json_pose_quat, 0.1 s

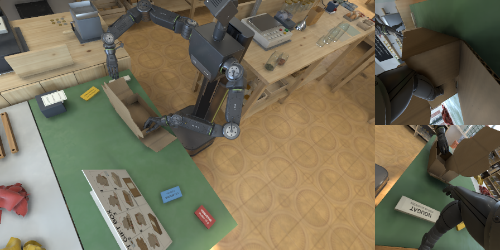R 517 -362 79, -1 -3 -100, 35 94 -4, 81, tips 14 -31 90, 18 110 90, 3 111 91, -11 110 88, -25 104 72. L 567 110 48, 85 11 -51, -7 99 9, 0, tips 11 -31 104, 19 -42 104, 7 -40 105, -11 -38 102, -24 -40 92. Base. Camera 842 604 1036, -42 -34 -84, -79 59 16
{"right": {"position": [0.517, -0.362, 0.079], "rotation": [0.003, -0.178, -0.984, 0.018], "gripper": 0.081, "thumb": [0.014, -0.031, 0.090], "index": [0.018, 0.110, 0.090], "middle": [0.003, 0.111, 0.091], "ring": [-0.011, 0.110, 0.088], "little": [-0.025, 0.104, 0.072]}, "left": {"position": [0.567, 0.110, 0.048], "rotation": [0.492, -0.010, 0.869, 0.055], "gripper": 0.000, "thumb": [0.011, -0.031, 0.104], "index": [0.019, -0.042, 0.104], "middle": [0.007, -0.040, 0.105], "ring": [-0.011, -0.038, 0.102], "little": [-0.024, -0.040, 0.092]}, "base": [0.000, 0.000, 0.000]}

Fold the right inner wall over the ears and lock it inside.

{"right": {"position": [0.517, -0.359, 0.076], "rotation": [0.004, -0.178, -0.984, 0.018], "thumb": [0.012, -0.031, 0.089], "middle": [0.003, 0.110, 0.091], "ring": [-0.011, 0.111, 0.087], "little": [-0.026, 0.106, 0.069]}, "left": {"position": [0.567, 0.112, 0.040], "rotation": [0.510, -0.011, 0.858, 0.054], "gripper": 0.001, "thumb": [0.018, -0.065, 0.085], "index": [0.016, -0.027, 0.097], "middle": [0.004, -0.031, 0.100], "ring": [-0.009, -0.034, 0.100], "little": [-0.023, -0.041, 0.092]}}
